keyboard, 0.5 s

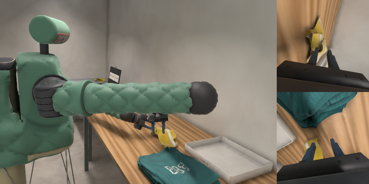R 144 511 1156, 10 99 2, -98 11 -16, 49. L 123 557 1359, 88 42 21, 41 -91 10, 29. Base. Camera 644, 1 23 97, 100 -5 0

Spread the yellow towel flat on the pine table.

L> d7 f3 w4
